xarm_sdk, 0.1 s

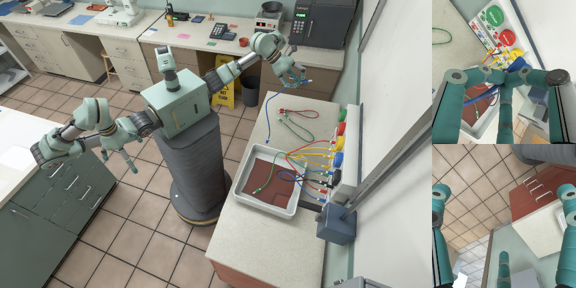R 218 -345 441, 0 0 -100, 57 82 0, 142, tips 0 -82 147, 71 41 147, -71 41 147. L 422 404 479, 68 35 -65, 58 29 76, 1, tips 0 9 130, 9 -2 134, -8 -1 134. Base. Camera 852 -349 1132, -51 33 -79, 63 77 -8
right.set_servo_cartesian([217.6, -344.6, 440.7, 179.8, 0.0, 145.1])
right.set_gripper_position(850)
right.move_thumb(0.0, -81.8, 146.7)
right.move_index(70.7, 40.8, 146.7)
right.move_middle(-70.7, 40.8, 146.7)
left.set_servo_cartesian([421.8, 404.0, 479.3, 130.3, -0.5, 117.0])
left.set_gripper_position(7)
left.move_thumb(0.0, 9.4, 130.0)
left.move_index(8.5, -2.0, 134.0)
left.move_middle(-7.6, -0.8, 134.2)
base.move(0.0, 0.0, 0.0)

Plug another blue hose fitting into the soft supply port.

right.set_servo_cartesian([217.5, -344.3, 440.7, 179.8, 0.0, 145.1])
left.set_servo_cartesian([421.9, 404.0, 480.9, 130.1, -0.7, 116.8])
left.set_gripper_position(0)
left.move_thumb(0.0, 4.7, 127.1)
left.move_index(-5.8, 3.5, 123.1)
left.move_middle(7.7, 4.7, 122.3)
base.move(0.0, 0.1, 0.0)
